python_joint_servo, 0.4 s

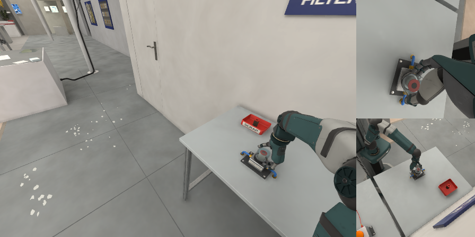R joints -6 21 95 64 147, 586 62 87, 47 38 -80, -62 -50 -60, 63, tips 9 8 124, 27 84 126, 6 88 125. Torso joints 511. Base. Camera 16 214 626, 69 39 -61, 49 -87 0
arm.servo_j([-0.109, 0.374, 1.658, 1.109, 2.570])
arm.gripper.move(0.063)
arm.move_thumb(0.009, 0.008, 0.124)
arm.move_index(0.027, 0.084, 0.126)
arm.move_middle(0.006, 0.088, 0.125)
torso.move(0.511)
base.move(0.000, 0.000, 0.000)

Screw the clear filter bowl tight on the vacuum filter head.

arm.servo_j([-0.114, 0.366, 1.655, 1.119, 2.601])
arm.gripper.move(0.091)
arm.move_thumb(0.011, -0.011, 0.123)
arm.move_index(0.025, 0.102, 0.126)
arm.move_middle(0.006, 0.108, 0.125)
base.move(0.000, 0.000, 0.001)
